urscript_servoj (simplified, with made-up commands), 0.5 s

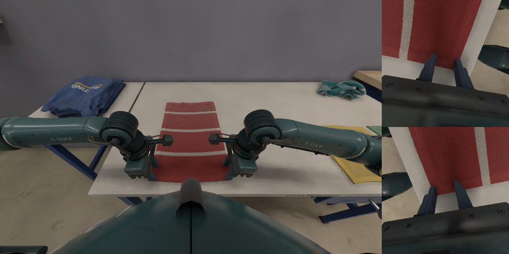R joints 65 48 -74 135 -103 91 -6, 305 -123 841, 0 14 -99, 100 0 0, 35. L joints 79 49 -90 135 -100 81 -4, 302 124 838, -1 -14 -99, -100 0 0, 36. Torso joints 318. Base. Head 0 46. Camera 110 0 1247, 70 0 -72, 0 -100 0
right: servoj([1.1292, 0.8369, -1.2952, 2.3578, -1.8041, 1.5889, -0.1121])
right: rq_move(173)
left: servoj([1.3791, 0.8618, -1.5712, 2.3640, -1.7475, 1.4163, -0.0710])
left: rq_move(173)
set_torso([0.318])
set_base([0.000, 0.000, 0.0000])
set_head([0.0007, 0.7985])

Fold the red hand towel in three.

right: servoj([1.1139, 0.8354, -1.3077, 2.3508, -1.8273, 1.5777, -0.1177])
left: servoj([1.3683, 0.8601, -1.5786, 2.3579, -1.7616, 1.4099, -0.0742])
set_head([-0.0009, 0.7985])
